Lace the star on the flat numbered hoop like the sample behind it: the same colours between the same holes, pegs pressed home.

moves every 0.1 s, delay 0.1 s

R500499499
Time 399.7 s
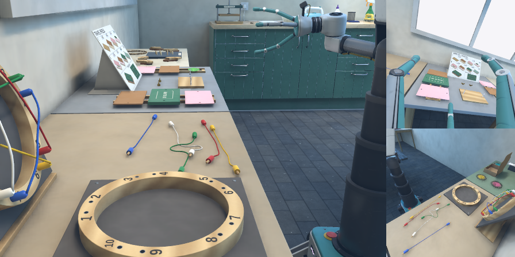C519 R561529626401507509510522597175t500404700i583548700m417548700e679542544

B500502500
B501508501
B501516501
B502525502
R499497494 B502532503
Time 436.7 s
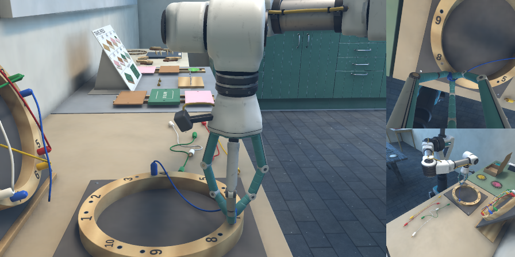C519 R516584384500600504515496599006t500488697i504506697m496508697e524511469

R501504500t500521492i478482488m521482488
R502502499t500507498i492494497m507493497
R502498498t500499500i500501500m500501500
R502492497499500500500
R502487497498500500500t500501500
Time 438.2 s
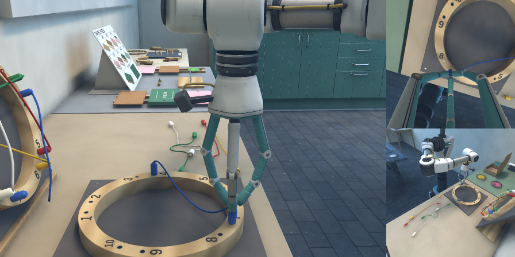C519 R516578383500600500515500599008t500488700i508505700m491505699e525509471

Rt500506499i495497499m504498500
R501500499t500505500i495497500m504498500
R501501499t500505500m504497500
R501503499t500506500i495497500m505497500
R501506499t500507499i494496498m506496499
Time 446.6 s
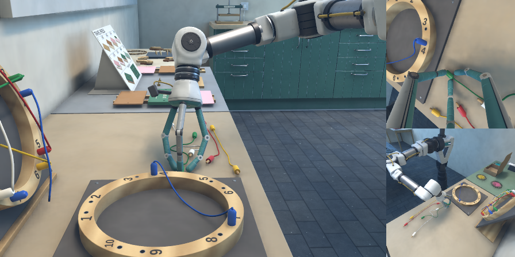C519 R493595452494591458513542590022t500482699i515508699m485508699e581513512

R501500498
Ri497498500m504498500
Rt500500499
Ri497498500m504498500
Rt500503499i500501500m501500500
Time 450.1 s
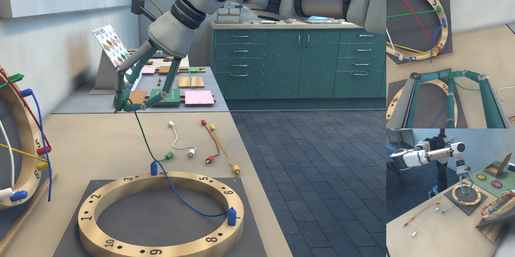C519 R466552430445582515562528573008t500488698i509507698m493505698e551501498

R502538492489515465500t500514495i484489493m516490492
R502535495491514466500
R503531496493511471500
R504527497495508478500t500511496i487491494m513492494
R505523498497505486500t500509497i489492496m510494496
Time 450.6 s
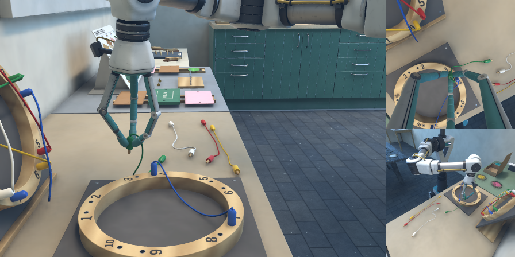C519 R470570426495600509583499555008t500488698i509507698m493505698e536506485

R505517499
R505510498
R503505499
hold
R501500499
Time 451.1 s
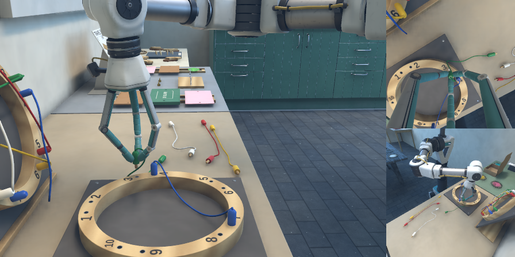C519 R472577426504600507585493553009t500488699i509507699m493505698e534510482

hold
hold
R501502499499500500500
R501505499498500500500
R502507500
R501507499
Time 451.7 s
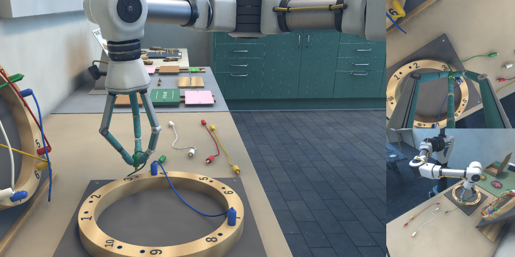C519 R472578426504600505585494553009t500488699i509507699m493505698e534511482

R501505499499500500500
R501504499
R501504499
R501505499
R501506499
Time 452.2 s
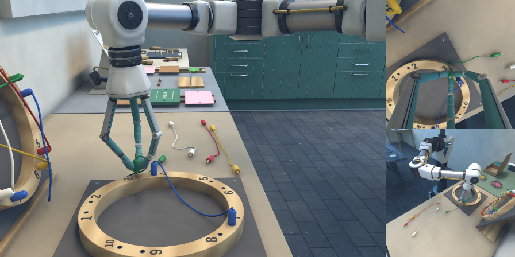C519 R472581426504600504585494553009t500488699i509507699m493505698e534512483

R502506500
hold
Rt500510497i487491494m512492495
Rt500512496i485490493m514491494
Rt500514495i483489492m516490492
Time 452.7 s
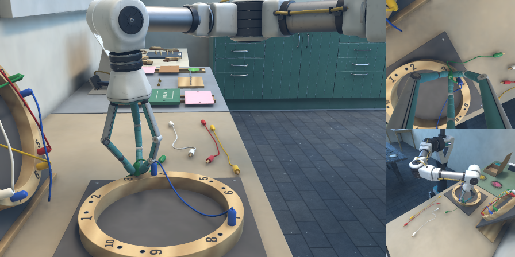C519 R472583426504600504585494553008t500488699i509507698m493505698e535513483

R501501500m516490493
Rt500510497i488491495m512492495
R500499499t500503499i496497499m504497499
R500497499t500499500i501500500m499500500
R500493499499500501500t500499500m499501500
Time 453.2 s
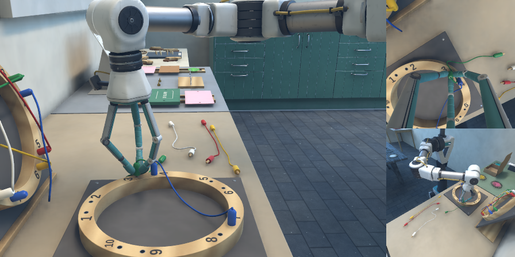C519 R472583426504600504585494553010t500487699i509507699m493505698e535513483

R500488500498500503500i501500500
R501483501497500504500
R502483501497500503500
R501489500498500502500m500500499
R501495499i502500500m497501500
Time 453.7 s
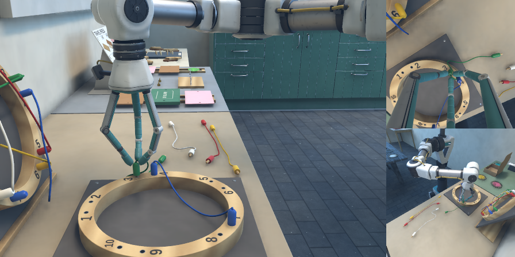C519 R472578426500600500585500553012t500486699i510508699m492506698e537512486

R501498499t500499501m496502501
Rt500500501i500498501m499500502
Rt500503501i498498501m502498501
Rt500505500i497498500m503497500
Rt500505500i495497500m505497500
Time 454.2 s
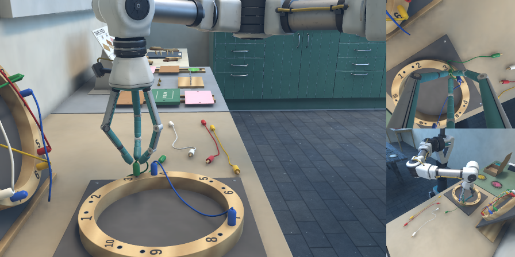C519 R472577426500600500585500553010t500489700i510506700m491505699e537512486

Rt500505500
Rt500505500i496498500m504498500
Rt500505500i495497500m505497500
Rt500506500m505497500
Rt500506499i494497499m506497499
Rt500508499i493496499m507496499
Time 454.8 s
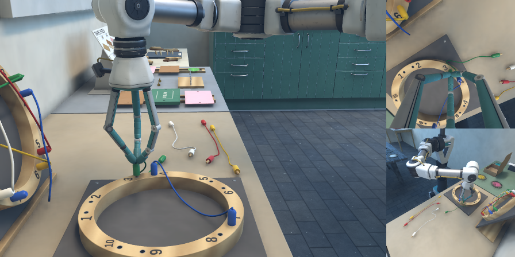C519 R472577426500600500585500553000t500494701i506504701m494504701e537512486

Rt500506498i493495497m507495497
Rt500510496i489493495m512492495
Ri488492494
R501502499t500511496
R501505499m512492495
R501509500
R502513501
R502514501
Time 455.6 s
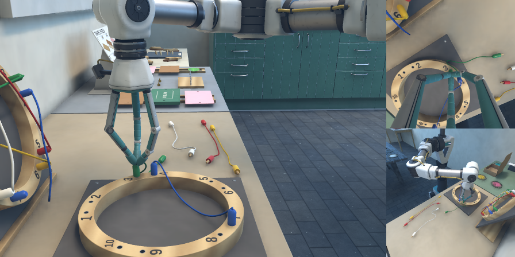C519 R472579426500600500585500553000t500497700i505504701m495505701e537512486

R502513501
hold
Rt500508498
hold
hold
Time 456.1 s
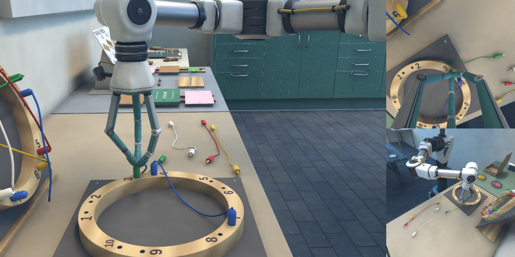C519 R471579426499600500585501553000t500498699i505505701m496506701e537513486

R501505501t500507498i489492495m510491495e501500501
R501499500t500506499i490492496e500496500
R501498500t500502499i494495497m505494496
Rt500493500i502500498m497499498
Rt500488499i508503498m492503498
Rt500488500i508504499m491504499
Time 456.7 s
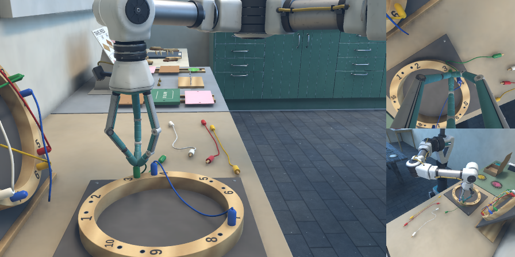C519 R472579426500600500585500553000t500495699i506504700m495504700e537512486

R501498498
Rt500498500
hold
R501500499
R501505499
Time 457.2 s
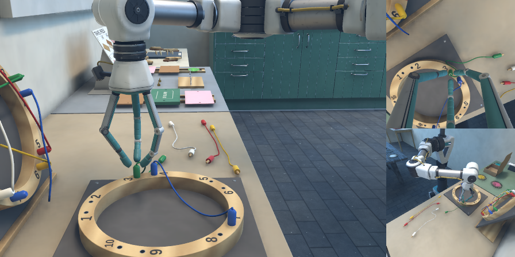C519 R471579426500600500585500553020t500484699i514508699m486508699e537511486

R501510499m501500500
R501511499
R501508499
hold
R501501499
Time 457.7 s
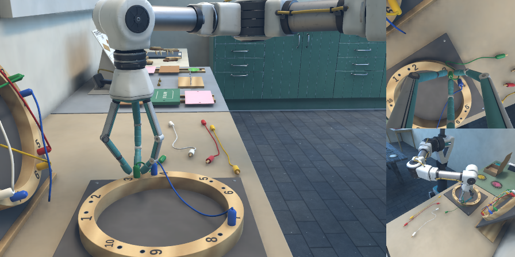C519 R471583426500600500585500553019t500484699i514508699m487508699e537513486

hold
Rt500504500i496498500m504497500
hold
Rt500504500
Ri497498499m503498499
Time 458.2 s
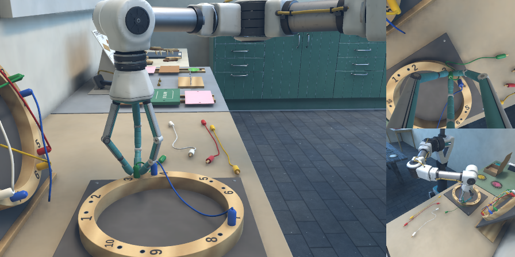C519 R471583426500600500585500553012t500487699i511506700m489506699e537513486

Rt500501499
Rt500503499i496498498m504498498
R501497499i496498499m504498499
R501495499
R501494499
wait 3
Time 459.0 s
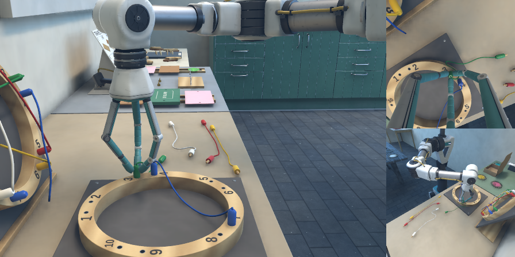C519 R471582426500600500585500553011t500488699i510506700m490506699e537513486

R501486500t500502500i497498499m502498499
R502474501500502502500t500501500i499499500m501499500
R505463505500512510500t500499500i501500500m499500500
R508462509501523519500t500493500i506504500m494504500
R510466514499531525500i506504500m494504500
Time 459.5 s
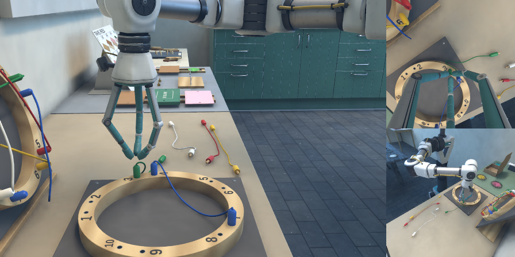C519 R472572428489599501591509541014t500486699i511506699m489506699e541509490

R512475516497534527500
R512484520494536527500
R512490522491537526500m499500500
R512494525488538523500
R512498527486538520500
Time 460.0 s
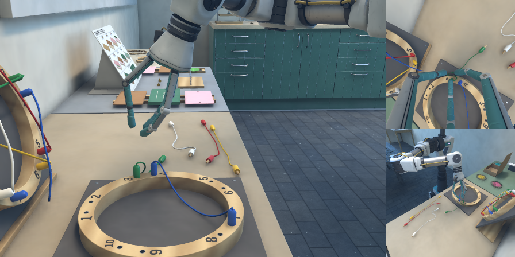C519 R474564438453588509587548487023t500482699i515509699m485509699e559508504

R511501528484540516500
R510505528483541512500
R509509527484542505500e512501506
R508512526485543500500e500502500
R506515521487543494500e486503494
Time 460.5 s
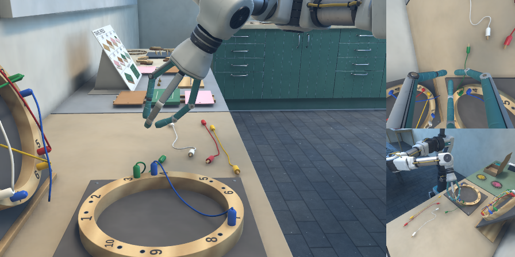C519 R478566452449583521551549429023t500482699i515509699m485509699e568509508

R505519517489543490500e475506487
R502521513493543486500
R501523510497543484500
R499523507501541484500
R497523505504537485500e457508468
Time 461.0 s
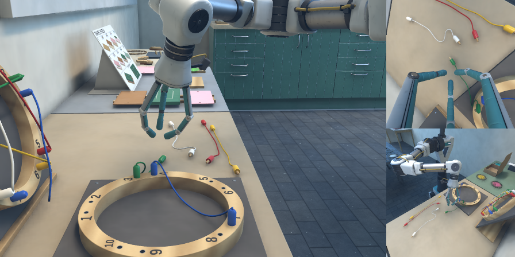C519 R481577459486593535501535406023t500482699i515509699m484509699e552513499

R497522505506529488500e465502472
R496520505505521491500e474497478
R497516505504512495500e485496487
R498512504e493497494
R499507502
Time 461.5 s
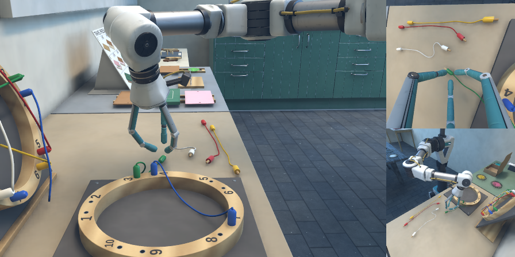C519 R481586462510591541478542412023t500482699i515509699m484509699e542513490

R500503501
hold
hold
hold
R500508503500501500500
R499516507
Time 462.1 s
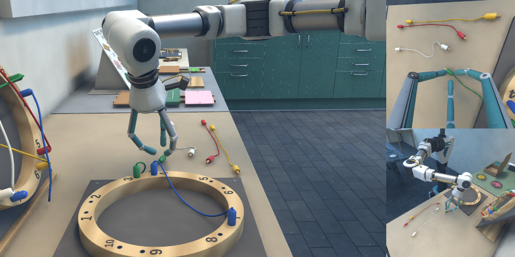C519 R481587463510591541478543412023t500482699i515509699m484509699e541513490

R499519508500501500500
R499515506
R500509502
R501505500
hold
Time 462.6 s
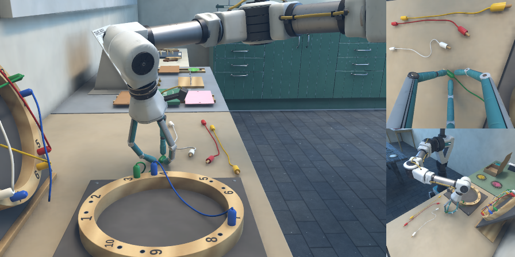C519 R480594465511590541477543412023t500482699i515509699m484509699e542515490

hold
R501500501t500500501
R502500502m500501501
R502500503i501501501
R502500504m500501501
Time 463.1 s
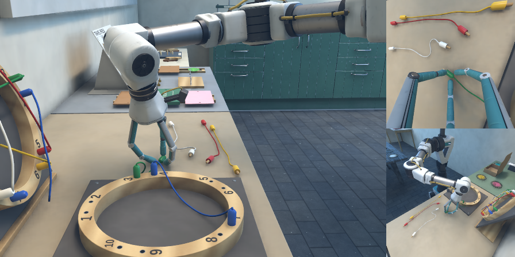C519 R480595466511591541477542412023t500482700i515509699m485508699e542515490

hold
hold
hold
Rt500502499i496498500m504498500
hold
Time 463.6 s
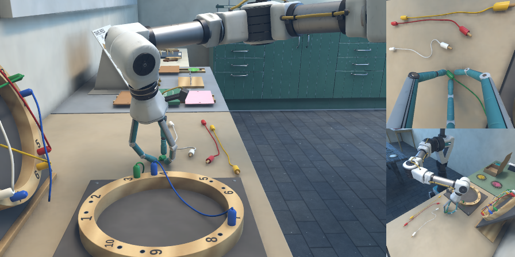C519 R480595467511591541477542412023t500481700i515509699m486508699e543515491

Ri496498500m504498500
Rt500503499i498499499m502499499
R501497499t500504499i498499499m502499499
R501494499
R501488498
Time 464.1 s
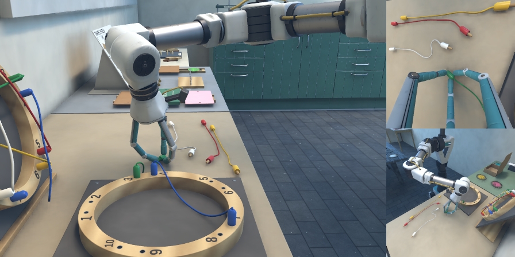C519 R480595467511590541477543412016t500483699i512507699m489506699e543515491

R501482498t500501500i497499499m502499499
R501480499t500501500m503499499
R501484499t500501500
R501489499
R501494499i498499500m502499500
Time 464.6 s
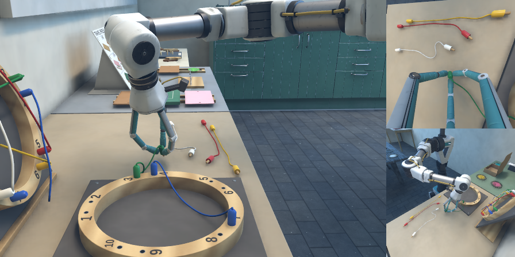C519 R480589467511591541477542412012t500486699i511506698m491506699e543513491

hold
Rt500502500
Rm502498499
hold
R501492498499499501500t500505498i493496497m507496497
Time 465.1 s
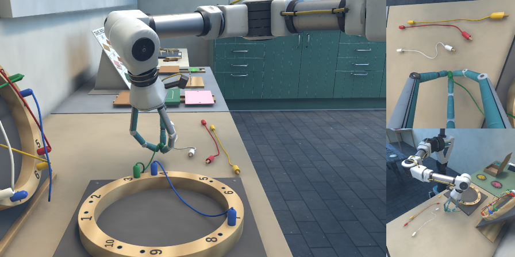C519 R480588467511591541477542412012t500486699i510506699m491506699e543513491

R501482497499498502500t500510496i486492494m513492494
R502466495497491506500t500513495i483490493m517490493
R504453493493481511500
R505443490492471516500
R507440488492467519500m516491493e552481535
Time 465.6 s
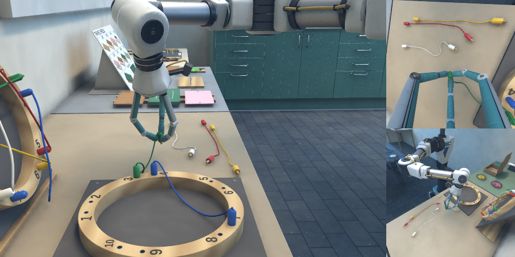C519 R480578465500593538484537409009t500488698i509505698m492505698e548509496

R506440484495465520500
R505441480498465521500
R503443475502466520500
R502445469505467520500
R501448462508468518500
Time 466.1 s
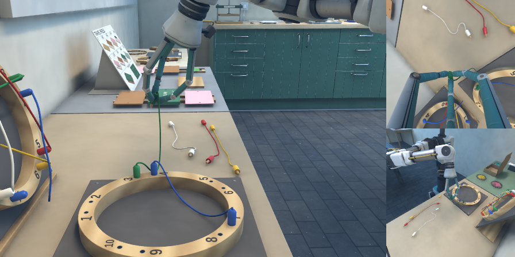C519 R478549456452586519527534410009t500488698i509505698m492505698e570502509

R500453455511468516500
R499460448514469514500
R497468441516470511500e478489489
R497477435518472508500e465486482
R497486431520473504500e455483474
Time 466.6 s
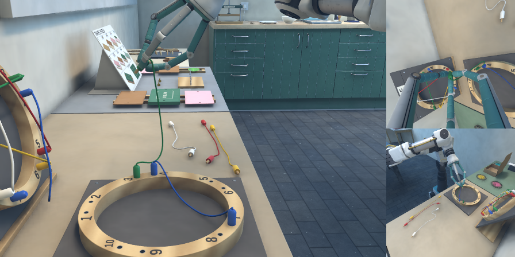C519 R476531436430571505553556436009t500488698i509505698m492505698e567499507

R497496430521473500500
R496503430522473496500
R496510432522474492500
R496516434522474488500
R496523438521473485500e455492447
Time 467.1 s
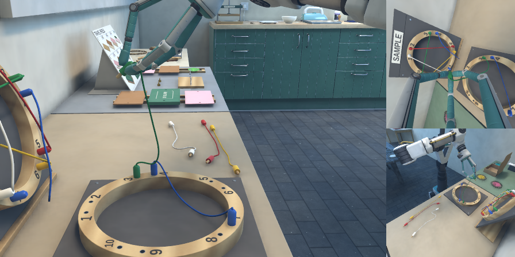C519 R474529405431572499571568484009t500488698i509505698m492505698e543491490

R496528442520473482500e460495448
R495534449518473479500
R494540455517472476500
R493544462515472474500
R493547468513471473500
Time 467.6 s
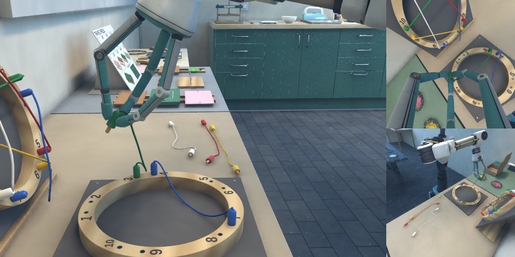C519 R473544380456590499584541535009t500488698i509505698m492505698e524490466

R494549474510472473500
R494549481507473474500
R496545486505477478500
R499538491503483483500
R503528495501489490500
